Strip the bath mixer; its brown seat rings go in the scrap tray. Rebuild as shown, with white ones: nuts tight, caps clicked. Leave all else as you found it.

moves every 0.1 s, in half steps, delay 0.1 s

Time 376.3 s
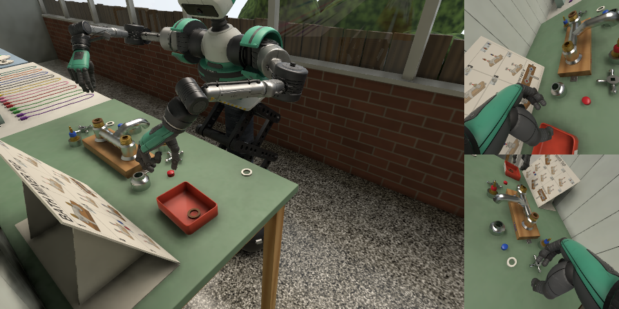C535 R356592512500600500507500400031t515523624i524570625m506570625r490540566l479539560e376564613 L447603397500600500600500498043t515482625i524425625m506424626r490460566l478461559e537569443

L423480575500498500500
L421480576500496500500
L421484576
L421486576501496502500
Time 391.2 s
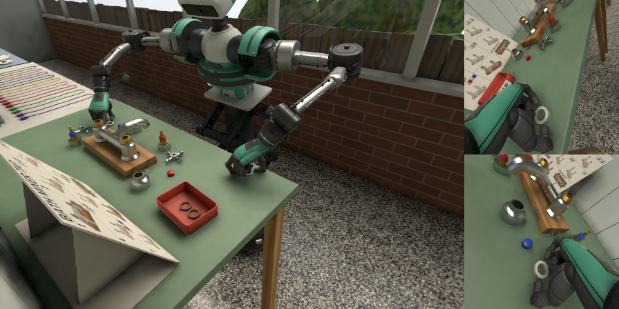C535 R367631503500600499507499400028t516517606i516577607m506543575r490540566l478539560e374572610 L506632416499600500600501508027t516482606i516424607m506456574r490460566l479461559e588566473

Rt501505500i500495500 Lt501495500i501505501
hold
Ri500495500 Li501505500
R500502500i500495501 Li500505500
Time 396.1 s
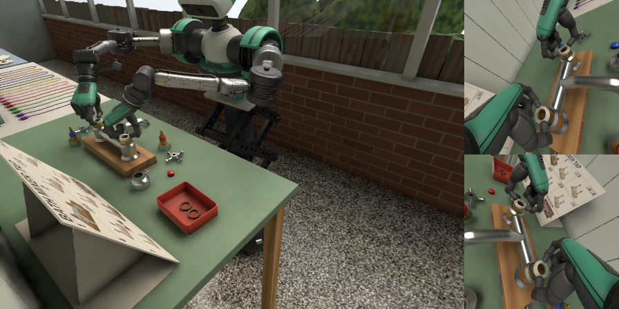C535 R379606461498600499507499400016t517525607i518568608m506544564r490542558l478541552e373563570 L413607433499600500600501507016t517475606i517432608m506455565r490457557l478458552e520571442

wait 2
R500502500t500501500i500498500 Lt499499500i500503499
Rt500500501i500499500 Lt500500501i500501500
Rt500499500i500501500 Lt500501500i500499500
Rt500498500i500502500 Lt500502500i500498500
Rt500497500i500502500 Lt500503500i500497500
Rt500496500i500503500 Lt500504500i500497500
Rt499494500i499506500m500499504r500500502l500499502 Lt498507500i499493500m500501503r500501502l500500502
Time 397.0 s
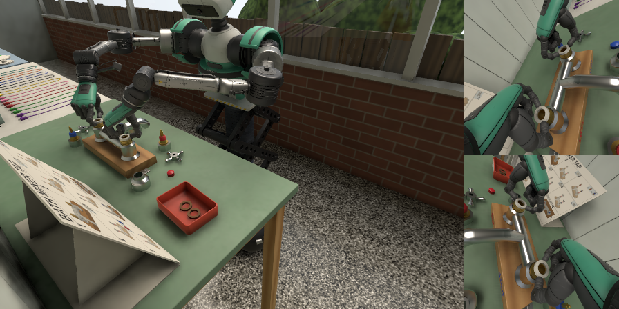C535 R379607461498600499507499400020t516522607i517570608m506544564r490542558l478541552e373564570 L413607433500600500600500507020t517477607i517430608m506455565r490457557l478458552e520571442

Rt499496500i499506500m500500506l501498503 Lt499505500m500501506r500500504l501502505
Rt500498500m500499507r500499506l501498503 Lm500500506r500502506
Rm500500506l501498503 Lm500500506r500500504l500500503
R500488500r500499505 L500488500l500500502
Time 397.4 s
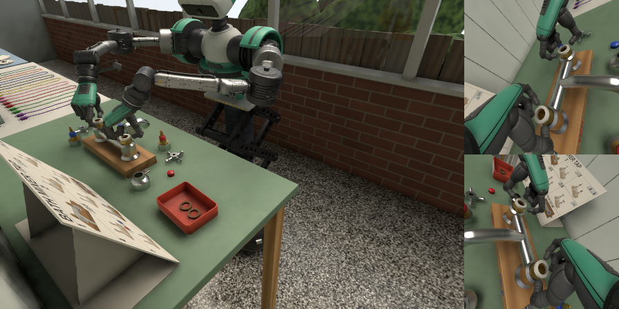C535 R379607461498600499507499400027t516517607i517576608m506543571r490541562l479539556e373564570 L413607433500600500600500507029t516483607i516423608m506456571r490459562l479460557e520571442

R500470500r500500502l500500502 L500470500r500500502l500500502
R502456499m500500501r500500502e503478497 L501456502m500500501
R502456501l500500501e503476497 L501456502
R501468502l500500501 L502468501r500501501l500501501
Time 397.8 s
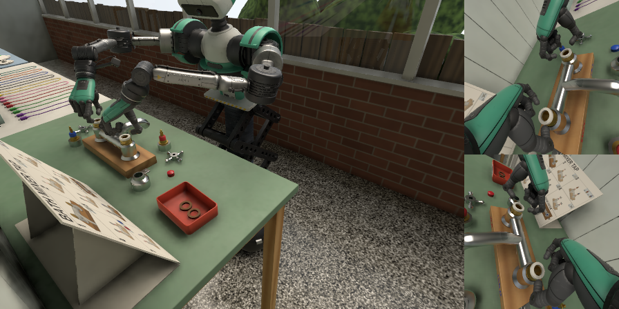C535 R379601461498600499507499400028t516517607i517577608m506543574r490540566l478538558e373560570 L413601433500600500600500507029t516483607i516423608m506456574r490459565l478460559e519568443

R501486502
Rl501501501 Lr500501501
L500500500
hold
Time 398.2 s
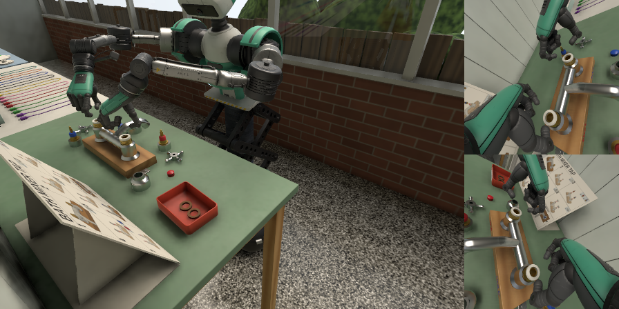C535 R379598461498600499507499400027t516517607i517577608m506543574r490540566l479539559e374559570 L413598433500600500600500507029t516483607i516423608m506456574r490460566l478461560e519568443

Rt500499501i500501502m500500501
Rt501495508i500507510m499501512
Rt502486515i502518516m498510532
Rt498477515i504523514m499539546
Rt498477508i507519506m501559537
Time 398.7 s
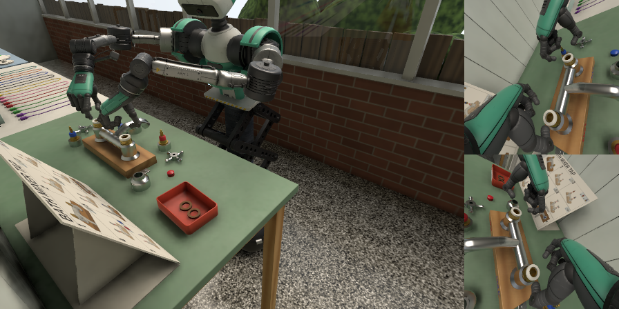C535 R379598461498600499507499400046t518508619i517591622m505547598r490540566l479539559e374559570 L413598433500600500600500507029t516483607i516423608m506456574r490460566l478461560e519568443

Rm502544517
Ri503503499m502525502
Rt500498499m500511499
hold
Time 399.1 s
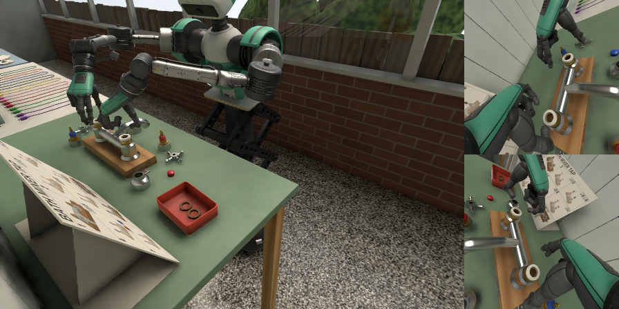C535 R379598461498600499507499400096t515489623i523604625m506601625r490540566l479539559e374559570 L413598433500600500600500507029t516483607i516423608m506456574r490460566l478461560e519568443

Rm500504500
Lt501502504i500497506m500500505
Lt502509513i501487515m499494525
Lt499519516i505477515m499469545
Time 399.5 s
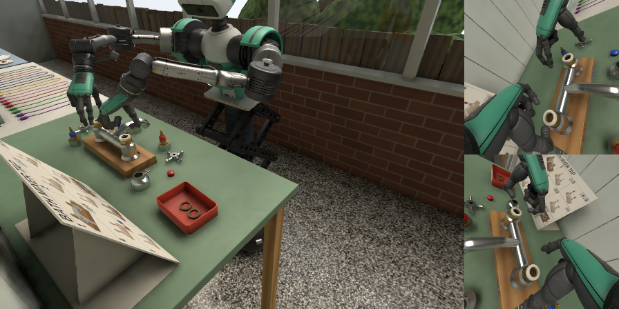C535 R379598461498600499507499400096t516488623i523603625m506607625r490540566l479539559e374559570 L413598433500600500600500507031t517484609i516421612m506457577r490460566l478461560e519568443

Lt498524512i507477509m501443543
Lt500520504i502491503m502450525
Lt500509500i502496500m500470505
Lt499504499i502499500m500486500
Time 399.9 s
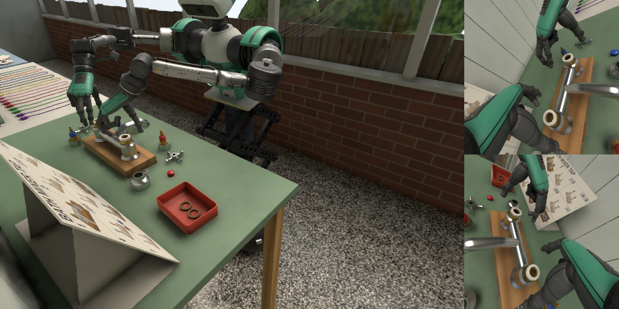C535 R379598461498600499507499400096t516488623i523603625m506607625r490540566l479539559e374559570 L413598433500600500600500507096t517510624i521396625m507404626r490460566l478461560e519568443

hold
hold
hold
R474500503t499510501i501497500m500496500 L520496521t500496501i500504501m500503499
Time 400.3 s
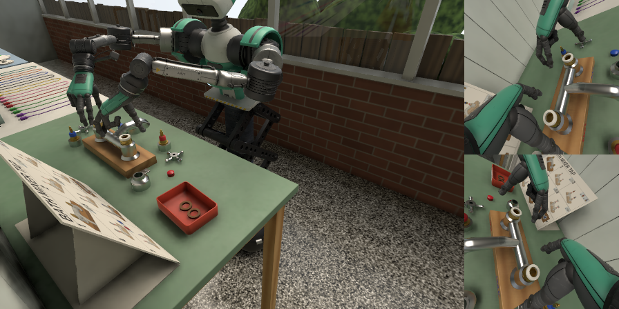C535 R379598461498600499507499400096t516488623i523603625m506607625r490540566l479539559e374559570 L413598433500600500600500507096t515512623i524395624m506394626r490460566l478461560e519568443

R446502507t499515501i501492500m500490500 L541496545t500491501i500510501m500509499
R422506511501500498500t500517501i500490500m500488500 L559498564t500488501i500512501m500511500
R413508514t500514501m500488500 L568502574t499487500i500511499m500513500e568498500
R408514513t500514500i500492499m500488500 L571512576t499488500i500510499m500513500e571498503
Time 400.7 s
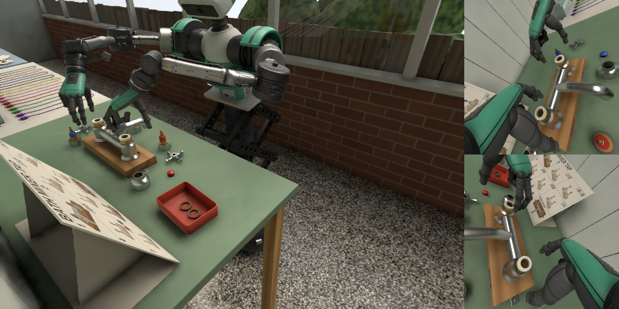C535 R367599463499600499507500400075t515504624i524593626m506596625r490540566l479539559e373562570 L422598442499600500600501507082t516502624i524406626m506404625r490460566l478461560e531568442

R412518512499500498500t500513500i500490500m500488500 L567522571t500487500i500511500m500512500e566502506
R434524510t500511500i500489500m500488500 L550532553t500486500i500513500m500512500
R458528507502500499500t500503500i500488500m500488500 L529534531t500487500i500513500m500512500
R482520503t500501500i500489500m500490500 L512526513t500499500i500501500m500501500
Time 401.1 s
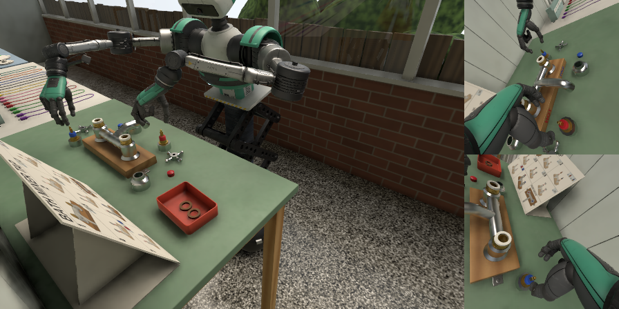C535 R351603465500600500507500400047t515519624i523581626m506581625r490540566l479539559e374565568 L433603455499600500600501508050t515485624i524421625m506420625r490460566l478461560e541569443

R494506500t500502500i500495500m500495500 Lt500495500i500502500m500502500r500500498l501499498
Ri500497500m500497500 Lt500499500i500503500m500504500r499500500l501500500
Ri500498500r500500499 Lt500496500m500505500
Ri500499500r501500500 Lt500499500i500501500m500501500r500500501
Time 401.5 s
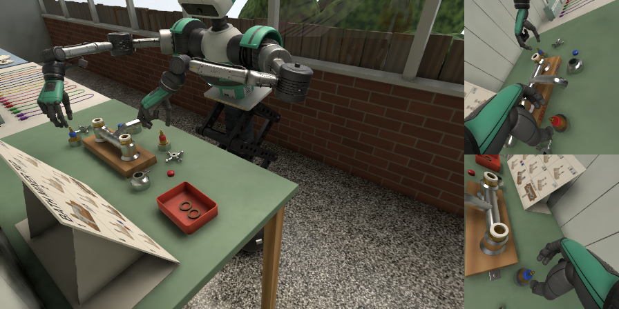C535 R350605465500600500507500400037t515521624i523573626m506573625r490540566l479539559e374565567 L434605456500600500600500507041t515481624i524426625m506425625r490460565l479461559e542570443

R500500500r501500500 Lt500494499i500502500m500501499r500500499l500500499
R500512500r500500501 L502510501t500499500i500501500m500501500r500500501l500499500
R502530499498500501500r499500500 L503528503499500498500t500497500i500502500m500502500r500499500
R502544499 L503544503t500501500i500500501r500500501l500500501
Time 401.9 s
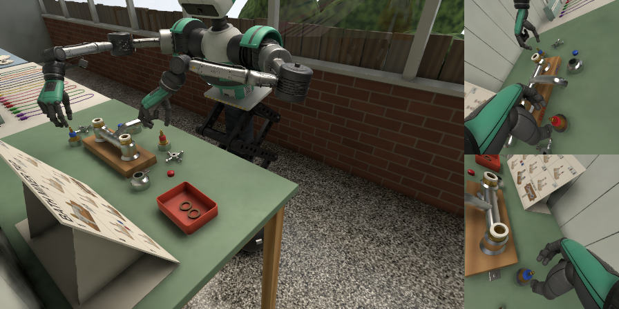C535 R350606465500600500507500400036t515521624i523572626m506572625r490540566l479539559e374566568 L434607456500600500600500507035t515478624i524428625m506427625r490460566l479461559e542571443

R499548498 L501550502t500501500i500499500
R500548500 L500548500
R502544499 L500544500
R502530499 L502530499
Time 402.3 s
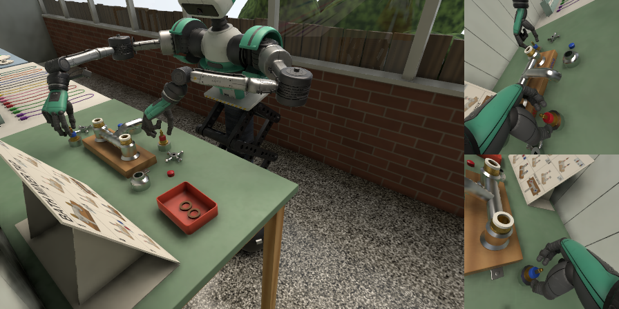C535 R350616465500600500507500400036t515521624i523572626m506572625r490540566l479539559e373571568 L434616456501600500600499507036t515478624i524427625m506428625r490460566l478461560e542574444

Re500498500
hold
L501500502i500501500
R501500502t500501500i500499500 Li500500501
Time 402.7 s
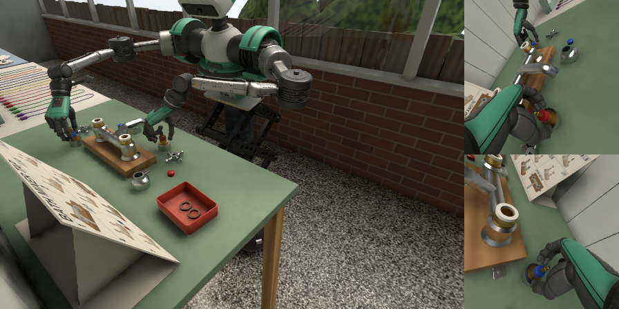C535 R350619465500600500507500400036t515521624i523572626m506572625r490540566l479539559e373570568 L435619456500600500600500507036t515479624i524427625m506428625r490460566l478461560e543575444

Rt500505500i500494500m500495500 Lt500496500i500504500m500504500
Li500505500
Rt500505500i500494500m500495500 Lt500496500i500506499m500504500
Rt500505500i500494500m500495500 Lt500496500i500505500m500504500
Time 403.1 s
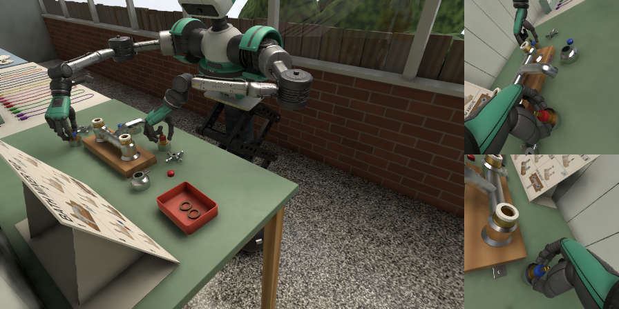C535 R350619465500600500507500400026t515526624i523567626m506567625r490540566l479539559e373570568 L435619456501600500600499507028t515475624i524432625m506432625r490460566l478461560e543575444

Rt500504500i500494500m500495500 Li500505500m500504500
Rt500505500i500494500m500495500 Lt500496500i500504500m500504500
Rt500499500i500494500m500495500 Lt500496500i500505500m500504500
Rt500499500i500499499m500495500 Lt500496500i500505500m500504500
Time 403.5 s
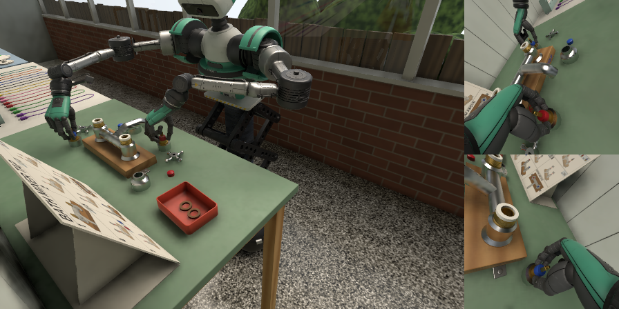C535 R350619465500600500507500400018t515528625i524561626m506562625r490540566l479539559e373570568 L435619456501600500600499507019t515471624i524437625m506436625r490460566l478461560e543575444

Rt500505499i500497499m500499500 Lt500501500i500501500m500505500
Rt501513497i499496499m500499499r500500498l500500499 Lt500496499i499502499m500501499r500500499l500500499
Rt501515496i499495498m500498498r500500497l500500497 Lt501490497i499504498m500503498r500500497l501500497
Rt501512497i499494498m500496498 Lt501486496i499505498m500503498
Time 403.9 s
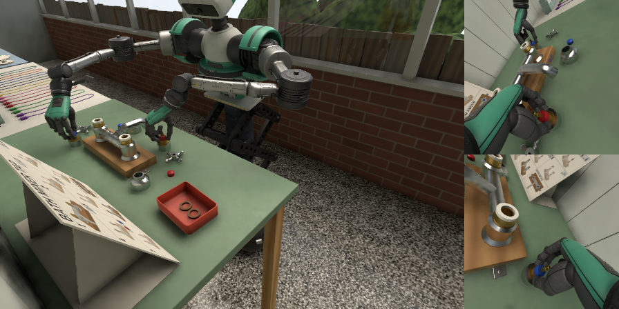C535 R350619465500600500507500400016t515530624i524561626m506562625r490540565l479539558e373570568 L435619456501600500600499507017t515471624i523439625m506438625r490460565l478461559e543575444

R500490500i499493498m500495498r500500497l501501497 L500488500t501490498i500504499r500500497l501499497
R500474500r500500497 L500474500t501490498i499505499r500500497l501500497
R500458500l501501498 L500458500m500505499r500500497
R502450499r500500497l500500498 L500450500t501490497m500505498r500500497l500500498e499478498
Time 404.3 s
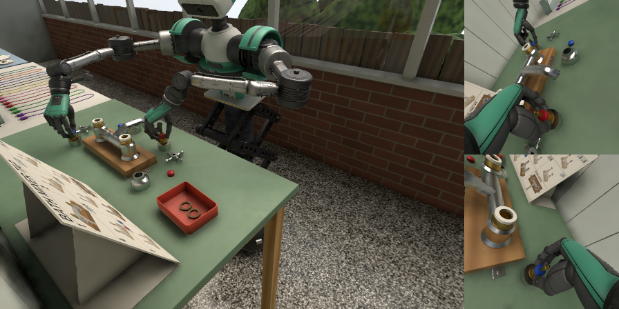C535 R350615465500600500507500400016t515530624i524560626m506561625r490540561l479540555e373569568 L435615456501600500600499507016t515469624i524439626m507437625r490460561l479461555e542574444

R510438499500498500500t502512497i498493498l500500498 L494436493t501489497i499506498m499506498r500499497l500500498e489472497
R522422498t502514496i498492497m500494497r500501497l500500498 L483420484500498500500t501487496i499507498m499506497l500500498e474470495
R542414495500498500500t502515496i498491497m500493497l500501498 L466414468500496500500r500499498l500499498e459472493
R562418493502498499500t502516496r500501498 L451418451500496500500r500499498e446470494
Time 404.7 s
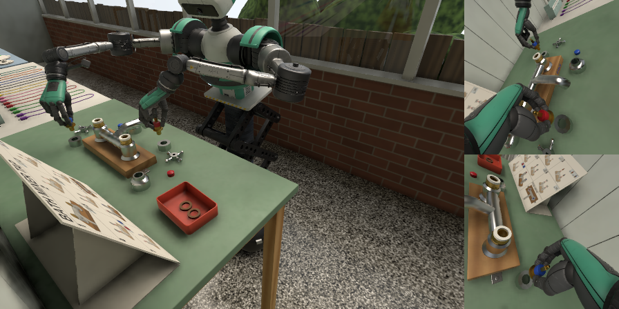C535 R354600464500600499508499400015t515530624i524560626m507561625r490541558l478541552e374563568 L431600452500600500600500509016t515469624i524439625m506438625r490459558l479460553e538568443

R582432490502496499500r500501498l500501499 L439434438500496500500l500499499
R594448488l500501499 L433450431500496500500
R592474489500498500500r500501499 L436476433500496500500r499499499l500499499
R580494490e502486499 L442496439499496502500
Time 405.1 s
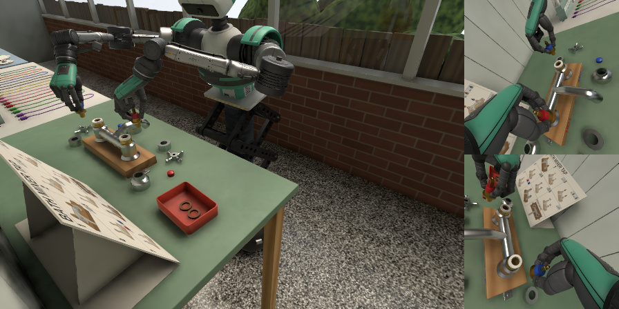C535 R372590462500600500510500400015t515530625i524560626m507561625r490542556l478542551e374558568 L418590439501600501599499511016t515469624i524439626m506438625r490459557l478459552e523564442

R554510493 L460512459
R527516499 L480520481
R506514500 L496516495
R501506502
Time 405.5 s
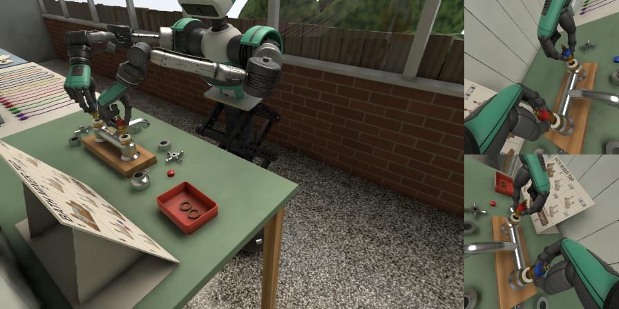C535 R379592461500600500510500401015t515530625i524560626m507561625r490542556l478542551e374558568 L413593434500600500599500512016t515469624i524439626m506438625r490458556l478458551e518565443

hold
L500500500
hold
R500500500501500498500 L502500499502502501500
R500502500500502494500 L504500499505504503500
